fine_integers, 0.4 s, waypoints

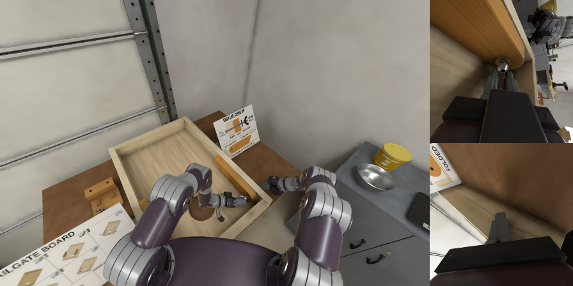R 509 -213 61, 20 74 -64, -52 -47 -71, 0. L 415 -110 52, 25 -88 -40, -50 -47 73, 20. Base. Camera 24 6 926, 68 7 -73, 9 -100 0
50867,-21273,6096,-21471,7282,739,0,41460,-10971,5192,19918,-3813,5955,2000,0,0,0

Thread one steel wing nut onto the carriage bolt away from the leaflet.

50728,-21102,6074,-21456,7269,797,0,41528,-10895,5098,21494,-6646,8581,888,2,2,0
